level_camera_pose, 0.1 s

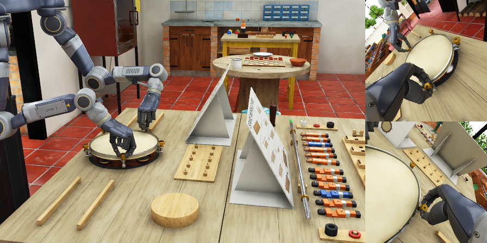R -220 583 1333, 0 100 0, 100 0 4, 14, tips 14 32 124, 24 61 125, 6 61 125, -10 43 56, -22 42 51. L -162 584 1614, 1 100 0, 36 0 93, 14, tips 17 -32 124, 23 -60 124, 6 -61 125, -10 -43 56, -22 -42 51. Base. Camera 654, 0 33 94, 100 1 0
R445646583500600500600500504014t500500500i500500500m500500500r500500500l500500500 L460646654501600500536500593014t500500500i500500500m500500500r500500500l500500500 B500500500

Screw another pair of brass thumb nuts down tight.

R445646583499600500593501463000t503519493i498491497m500492496 L459646654500600500571500571000t498483494i499505499m500508497r500501500l501500500
